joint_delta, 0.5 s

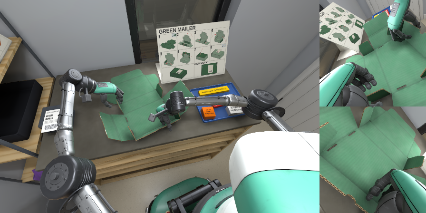R joints 81 23 -77 103 58 -91 64, 462 27 39, -29 -6 -95, 94 19 -30, 41, tips 15 4 126, 21 51 124, 4 70 125, -12 59 122, -28 91 109. L joints 93 35 -75 46 115 -86 -66, 623 223 100, -11 -2 -99, -20 98 0, 35, tips 15 -22 124, 21 -72 126, 4 -72 125, -12 -72 122, -28 -75 109. Torso joints 220. Base. Camera 175 176 679, 51 -21 -84, -38 -93 1

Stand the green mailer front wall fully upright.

R500501500501501499500500t500497499i500500502m500497501r500495500l500495500 L500500500500500500500499t500499500i500500500m500500500r500500500l500500500
